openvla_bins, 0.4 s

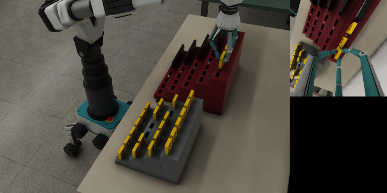R 301 -150 1205, 6 72 70, 91 24 -33, 16, tips 0 -11 200, 14 8 200, -13 8 200. Base. Camera 1772, -5 -72 -70

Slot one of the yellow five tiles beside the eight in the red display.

128 136 135 128 128 128 2 128 128 128 128 128 128 128 128 128 128 128 128
